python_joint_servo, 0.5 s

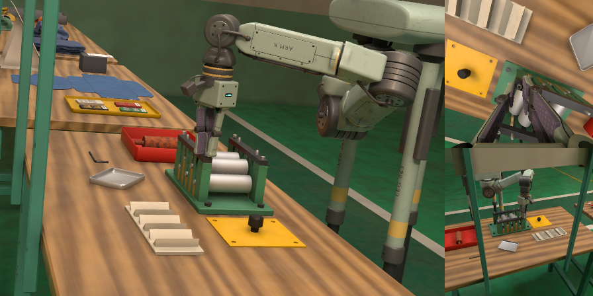R joints -79 112 76 109 65 96 -52, 637 148 132, 0 0 -100, 31 -95 0, 14. Torso joints 618. Base. Camera 1220 1562 474, -39 -90 -22, -92 37 13
arm.servo_j([-1.380, 1.952, 1.325, 1.895, 1.129, 1.668, -0.904])
arm.gripper.move(0.014)
torso.move(0.618)
base.move(0.000, 0.000, 0.000)

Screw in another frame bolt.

arm.servo_j([-1.384, 1.957, 1.328, 1.897, 1.125, 1.659, -2.110])
